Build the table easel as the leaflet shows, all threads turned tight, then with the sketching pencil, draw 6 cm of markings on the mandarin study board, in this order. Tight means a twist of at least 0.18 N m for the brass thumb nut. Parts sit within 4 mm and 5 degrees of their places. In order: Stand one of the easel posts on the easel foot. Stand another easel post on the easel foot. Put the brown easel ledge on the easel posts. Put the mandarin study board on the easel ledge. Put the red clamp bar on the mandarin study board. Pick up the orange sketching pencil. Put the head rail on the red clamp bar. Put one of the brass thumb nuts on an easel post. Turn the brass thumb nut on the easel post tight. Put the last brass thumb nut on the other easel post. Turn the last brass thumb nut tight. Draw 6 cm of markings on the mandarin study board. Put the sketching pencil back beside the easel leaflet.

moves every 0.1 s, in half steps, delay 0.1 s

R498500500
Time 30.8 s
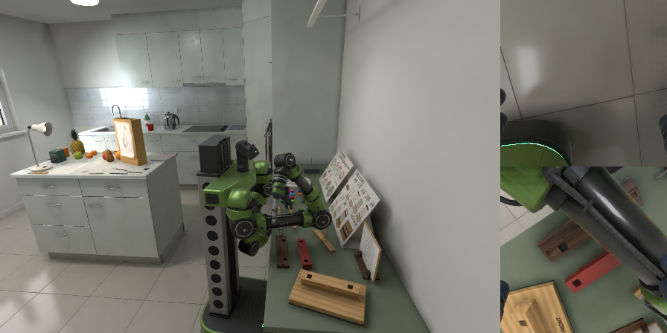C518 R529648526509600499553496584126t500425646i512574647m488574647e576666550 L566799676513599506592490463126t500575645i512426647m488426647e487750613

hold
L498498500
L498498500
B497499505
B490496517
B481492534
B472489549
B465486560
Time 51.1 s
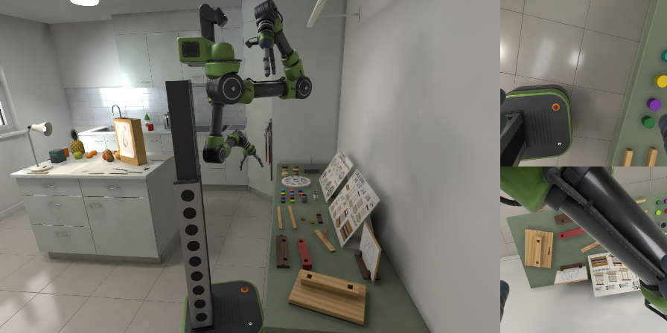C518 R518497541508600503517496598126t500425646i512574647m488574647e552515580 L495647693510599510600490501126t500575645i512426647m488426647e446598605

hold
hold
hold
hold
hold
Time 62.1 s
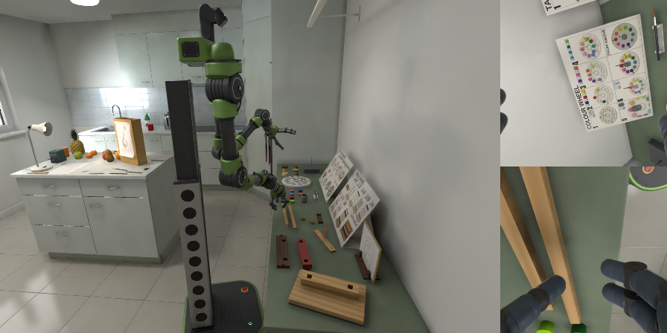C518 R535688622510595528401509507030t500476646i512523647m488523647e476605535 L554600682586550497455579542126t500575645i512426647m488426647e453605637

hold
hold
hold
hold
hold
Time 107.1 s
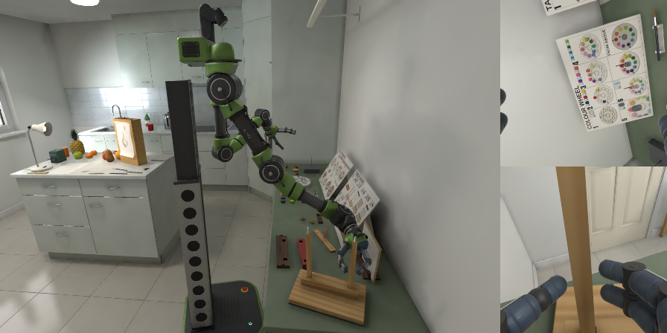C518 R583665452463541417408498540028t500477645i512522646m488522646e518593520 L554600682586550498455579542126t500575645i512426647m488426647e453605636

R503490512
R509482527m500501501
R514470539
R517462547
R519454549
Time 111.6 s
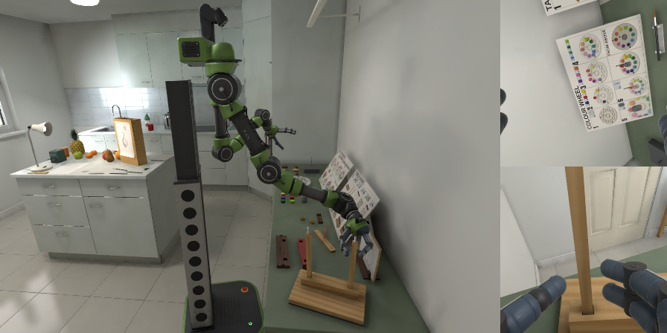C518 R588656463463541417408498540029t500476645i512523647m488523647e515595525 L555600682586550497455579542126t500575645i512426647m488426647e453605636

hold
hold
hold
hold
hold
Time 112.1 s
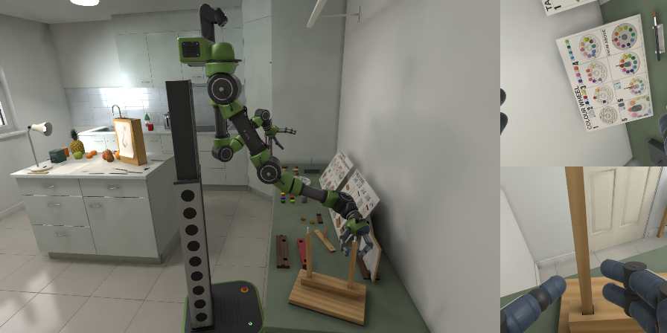C518 R588656463463541417408498540029t500476645i512523647m488523647e515595525 L555600682586550497455579542126t500575645i512426647m488426647e453605636

hold
hold
hold
hold
hold
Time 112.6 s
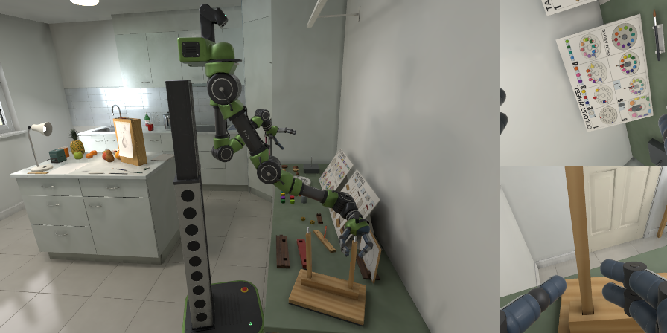C518 R588656463463541417408498540029t500476645i512523647m488523647e515595525 L555600682586550497455579542126t500575645i512426647m488426647e453605636

hold
hold
hold
hold
hold
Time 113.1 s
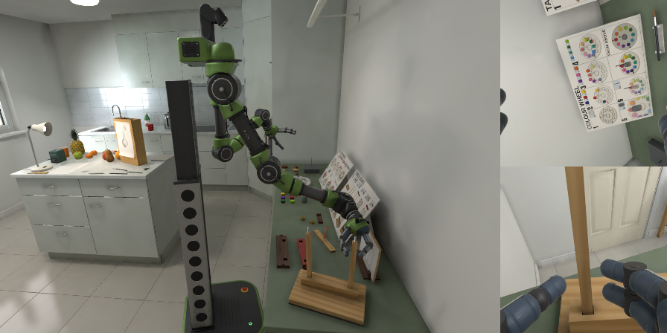C518 R588656463463541417408498540029t500476645i512523647m488523647e515595525 L555600682586550497455579542126t500575645i512426647m488426647e453605636

hold
hold
hold
hold
hold
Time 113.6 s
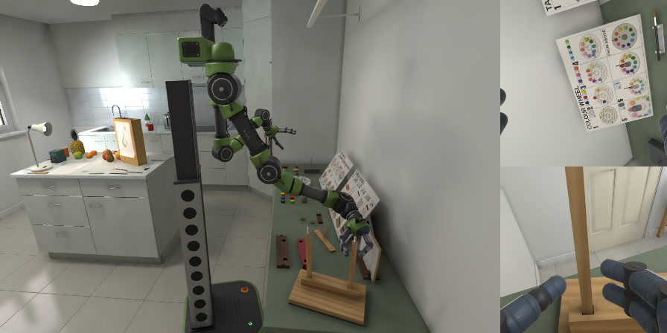C518 R588656463463541417408498540029t500476645i512523647m488523647e515595525 L555600682586550497455579542126t500575645i512426647m488426647e453605636

hold
hold
R494502506504498496500t500492500i500507500m500507500
R489508513511496491500t500484500i500516500m500515500
R478514527519492483500t500480500i500520500m500520500
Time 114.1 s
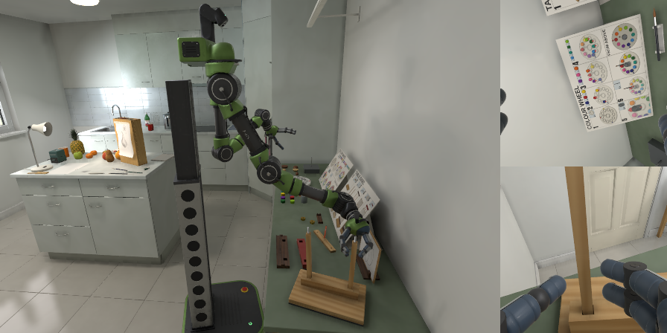C518 R588656463464542417408499539035t500473645i512525647m488526647e513596525 L555600682586550497455579542126t500575645i512426647m488426647e453605636

R468520540528486473500
R453526553538480466500
R440528565544476460500
R432528576550472457500
R425528584553470455500
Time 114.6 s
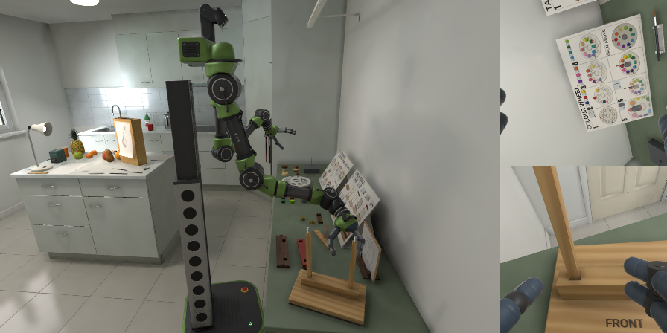C518 R581662473485567427405510529070t500456645i512543647m488543647e486604528 L554600682586550497455579542126t500575645i512426647m488426647e453605636

R423532592552472457500
R420534598550474461500
R420538606548476469500
R418540612543478476500
R415540615541480484500
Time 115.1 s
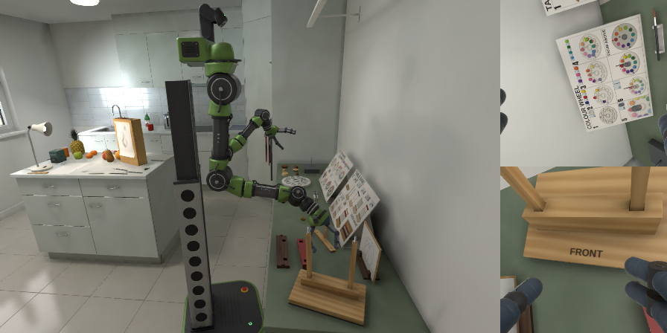C518 R566670494518588456406529518071t500455645i512543647m488544647e454603532 L554600682586550497455579542126t500575645i512426647m488426647e453605637

R413538617536482492500
R409538615534484500500
R406538613532484506500
R404542609531484512500
R406546603531484514500
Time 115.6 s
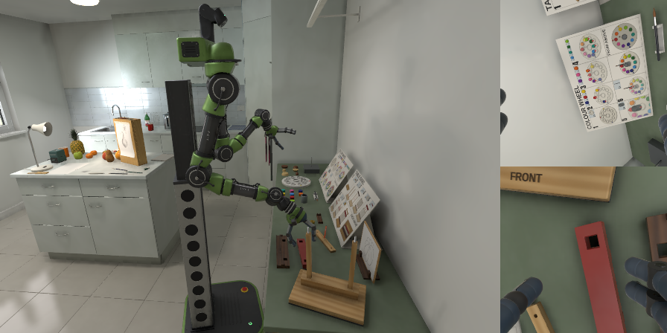C518 R548678518525595482405528513071t500455645i512543647m488544647e435597527 L554600682586550497455579542126t500575645i512426647m488426647e453605637

R415546589527486516500
R428546576523488513500
R447538557517490511500
R462530540512492509500
R479518523
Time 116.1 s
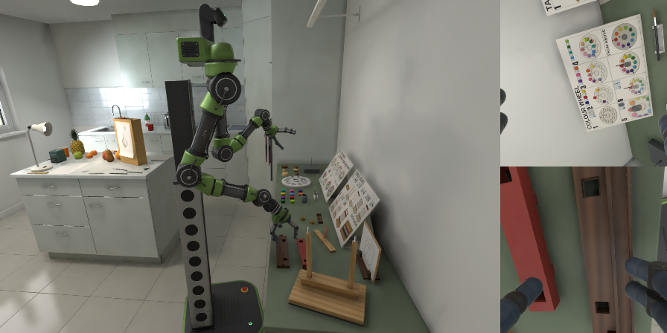C518 R533686535518598500402518508071t500455645i512543647m488544647e431595519 L554600682586550497455579542126t500575645i512426647m488426647e453605637

R489510511504498504500
hold
hold
hold
hold
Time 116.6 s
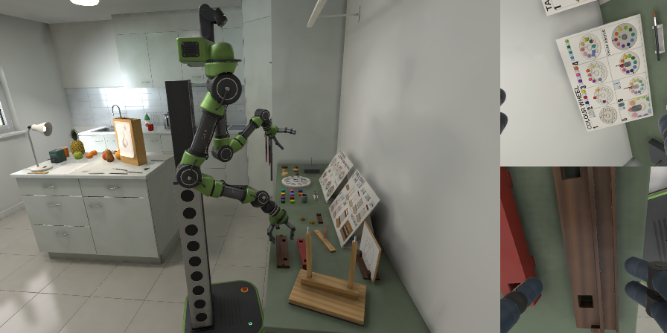C518 R531688537516599502401515508071t500455645i512543647m488544647e431595519 L554600682586550497455579542126t500575645i512426647m488426647e453605637

hold
hold
hold
hold
hold
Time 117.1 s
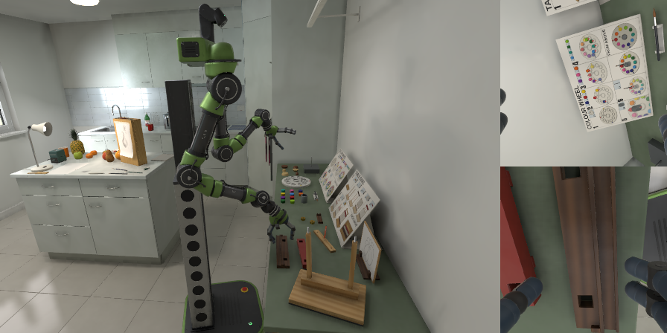C518 R531688537516599502401515508071t500455645i512543647m488544647e431595519 L554600682586550497455579542126t500575645i512426647m488426647e453605637

R498512500499500510500
R498528500497500518500
R500546500497500524500
R500556500497498524500
R500550500497500518500
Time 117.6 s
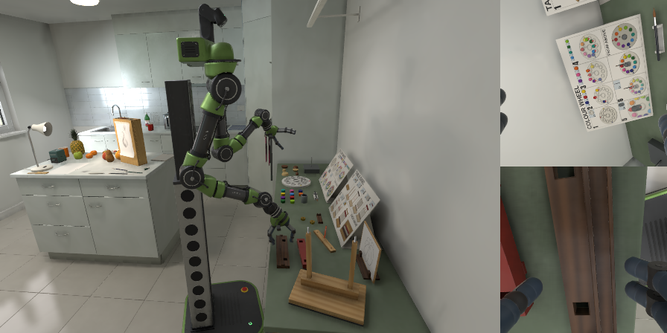C518 R531692537508600501401508508071t500455645i512543647m488544647e435597520 L554600682586550497455579542126t500575645i512426647m488426647e453605637

R498540500499500510500
R498522500
hold
hold
hold
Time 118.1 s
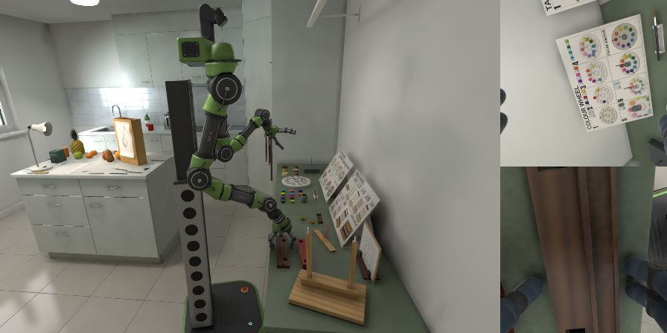C518 R531699537500600500400500507071t500455645i512543647m488544647e441599522 L554600682586550497455579542126t500575645i512426647m488426647e453605637

hold
hold
hold
R500502498
hold
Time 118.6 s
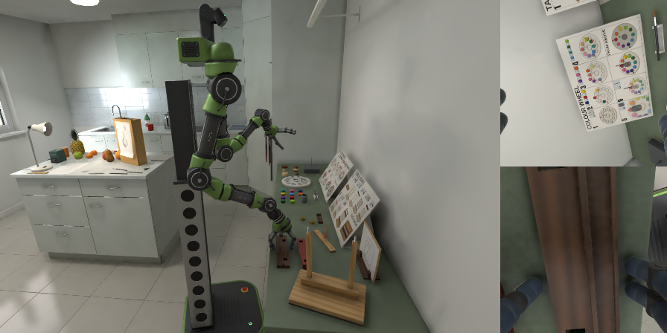C518 R531699537500600500400500507071t500455645i512543647m488544647e441599522 L554600682586550497455579542126t500575645i512426647m488426647e453605637

hold
hold
hold
Rm500499499
hold
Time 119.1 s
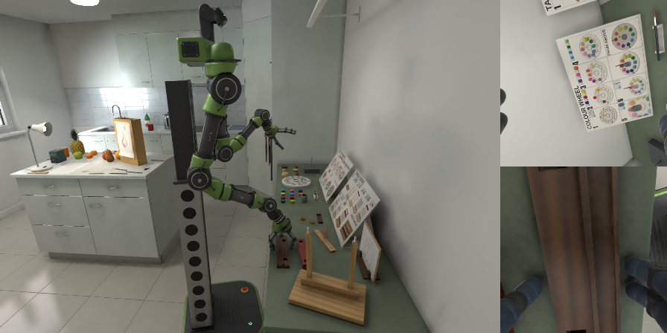C518 R531700537500600500400500507071t500455645i512543647m488544647e441599522 L554600682586550497455579542126t500575645i512426647m488426647e453605637

Rt500504500i500496500m500496500
Rt500505500i500495500m500495500
Rt500505500m500495500
Rt500505500i500495500m500495500
Rt500505500i500495500m500495500
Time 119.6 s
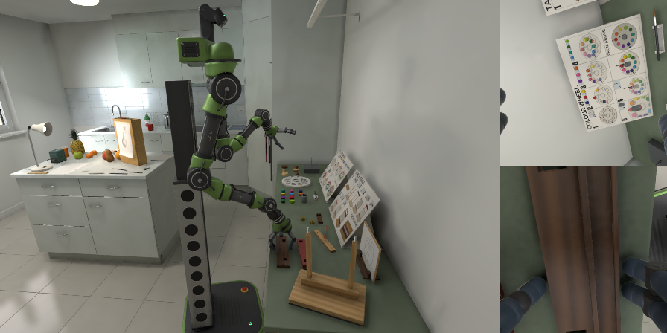C518 R531700537500600500400500507063t500459645i512541647m488539646e441599522 L554600682586550497455579542126t500575645i512426647m488426647e453605637

Rt500505500i500495500m500495500
Rt500505500i500495500m500495500
Rt500501500i500495500m500500501
Ri500495500m500501500
Rt500499500i500495500
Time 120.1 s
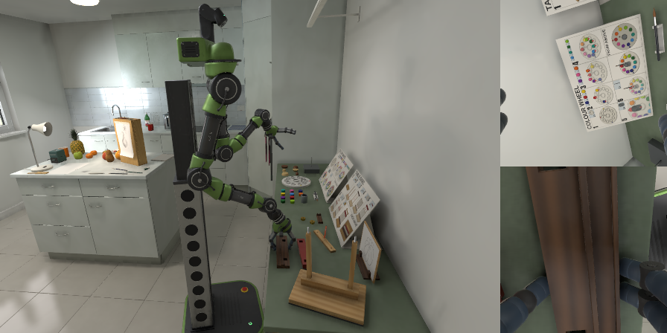C518 R531700537500600500400500507055t500464646i512536647m488536647e441599522 L554600682586550497455579542126t500575645i512426647m488426647e453605637

Rt500512498i500492499m500491499
Rt500525493i500483496m500481496
R498498500t500534488i500475493m500473493
R498490500i500474493
R498478500500500498500t500532489i500473493m500473493
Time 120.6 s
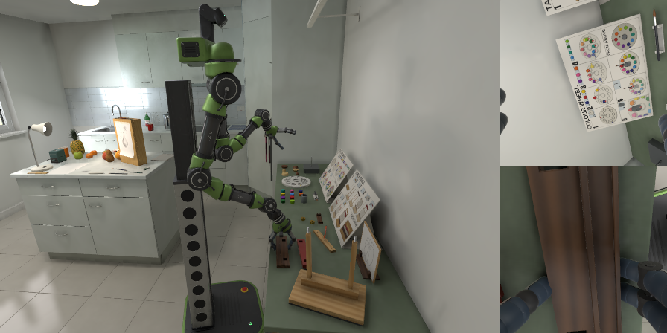C518 R531700537500600500400500507051t500467645i512535647m488535647e441599522 L554600682586550497455579542126t500575645i512426647m488426647e453605637

R498454500501500490500t500531489
R498432500501500482500
R496424498503500478500
R496430500503500478500
R496454500
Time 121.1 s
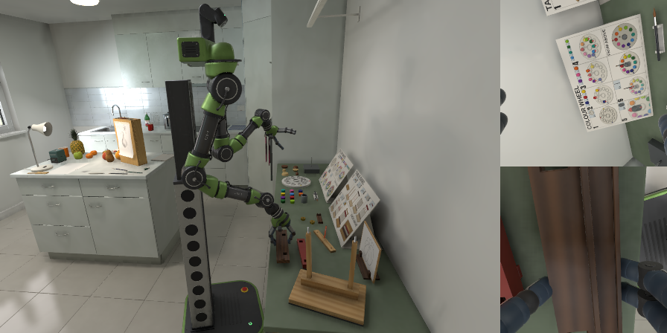C518 R531690537508600501401508507050t500467644i512535647m488535647e434596520 L555600682586550497455579542126t500575645i512426647m488426647e453605637

R498476500
hold
R500498498500500498500
hold
hold
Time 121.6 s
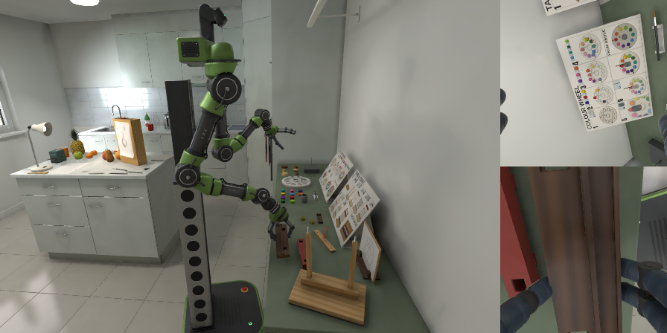C518 R531685537514599502401514507050t500467644i512535647m488535647e430594519 L554600682586550497455579542126t500575645i512426647m488426647e453605637

R498498500
hold
hold
hold
hold
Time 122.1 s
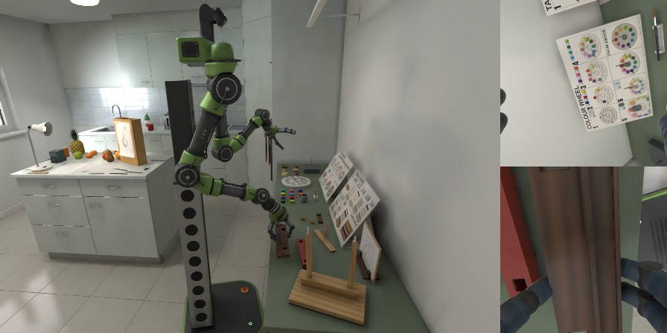C518 R530685537514599502401514507050t500467644i512535647m488535647e430594519 L554600682586550497455579542126t500575645i512426647m488426647e453605637

hold
B502503496
B508510486
B517519473
B525528459
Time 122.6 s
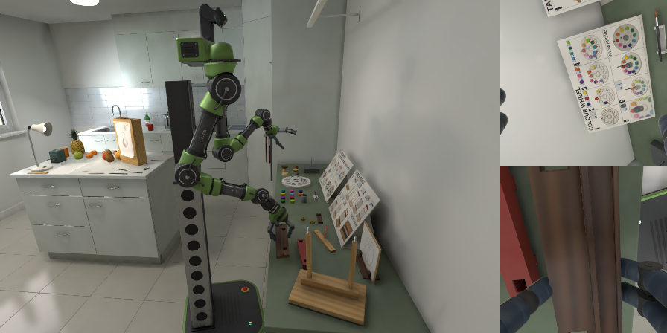C518 R530685537515599502402514510050t500467644i512535647m488535647e430594524 L558600681586550495457579543126t500575645i512426647m488426647e458605641

B532536447
B537542438
B542545433
B544547429
B544547428
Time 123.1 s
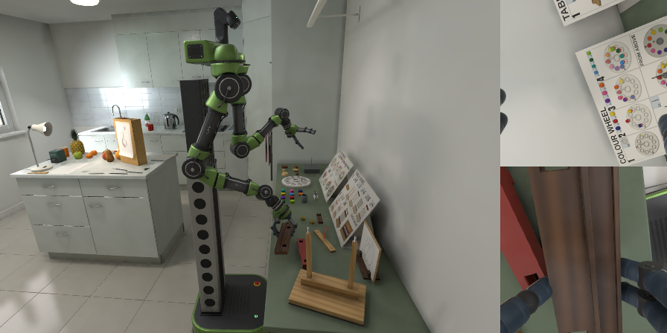C518 R536684543515599499405514528050t500467644i512535647m488535647e434594546 L590600679584550479465579550126t500575645i512426647m488426647e482605656

B542545431
B539542437
B533537445
B526530455
B519521468
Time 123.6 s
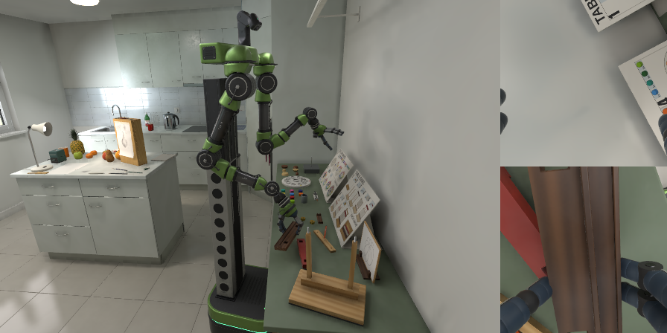C518 R544685547514599495415514551050t500467644i512535647m488535647e445594575 L630601666576551459478579557126t500575645i512426647m488426647e519605670

B511512482
hold
hold
hold
hold
